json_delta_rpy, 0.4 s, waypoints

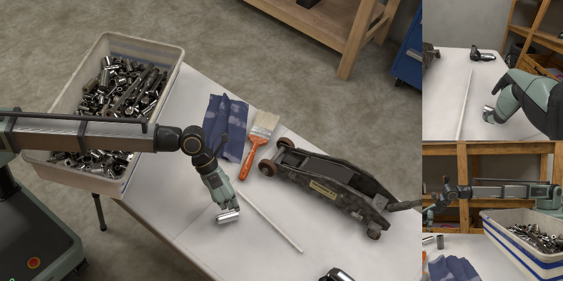R 780 478 829, 19 35 -92, 87 -50 -1, 29, tips 15 17 124, 15 77 125, 6 43 74, -10 40 66. Camera 1197 -209 2061, -38 51 -77, 76 65 5

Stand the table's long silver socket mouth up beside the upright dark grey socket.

{"arm": {"position": {"x": 6.7, "y": -1.3, "z": -6.6}, "rotation": {"roll": -2.9, "pitch": 1.0, "yaw": -0.5}, "thumb": {"thumb_x": 0.1, "thumb_y": -0.2, "thumb_z": 0.0}, "index": {"index_x": 0.0, "index_y": -0.1, "index_z": -0.3}, "middle": {"middle_x": 0.0, "middle_y": 0.7, "middle_z": 0.1}, "ring": {"ring_x": 0.0, "ring_y": 0.0, "ring_z": 0.1}}}
